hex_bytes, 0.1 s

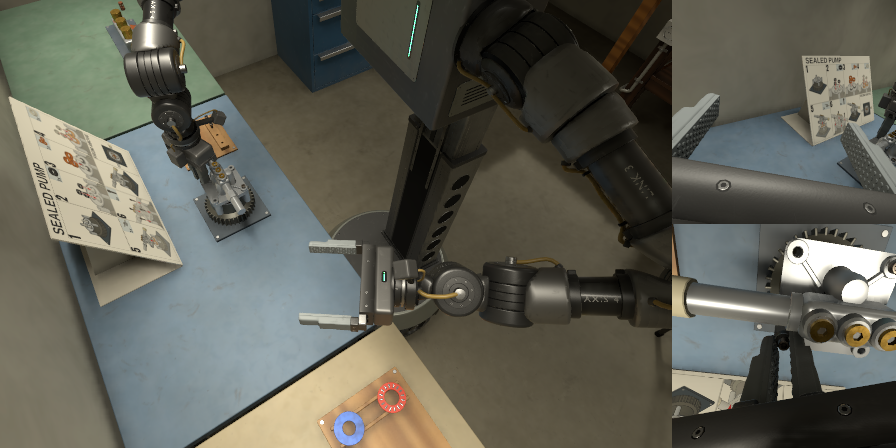R -309 751 609, 0 100 0, 80 0 -60, 12. L -29 564 256, -99 7 8, 8 5 100, 110. Base. Camera 868, 1 84 54, 100 -1 0

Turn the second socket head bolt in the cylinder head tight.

8047F57F77FF80250DE47800800800800800800000800800800
